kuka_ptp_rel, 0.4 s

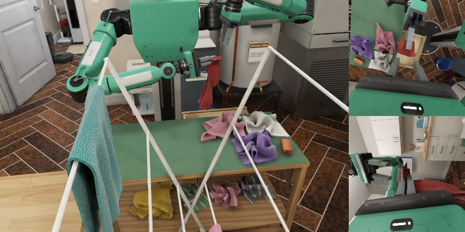R joints 61 23 -85 122 -136 0 -81, 362 189 1100, -10 99 14, 16 15 -98, 4. L joints 103 65 -70 135 -60 97 -10, 360 232 1177, 0 -20 -98, -100 -8 2, 41. Torso joints 651. Base. Camera 1498 -81 1531, -85 7 -53, 10 99 -4

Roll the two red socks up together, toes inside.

R: PTP_REL {A1 0.42, A2 0.01, A3 -0.54, A4 -0.25, A5 -21.73, A6 -0.81, A7 -23.76}
R: GRIP(0.3)
L: PTP_REL {A1 -0.63, A2 -0.02, A3 -0.41, A4 0.86, A5 -1.52, A6 -0.25, A7 0.27}
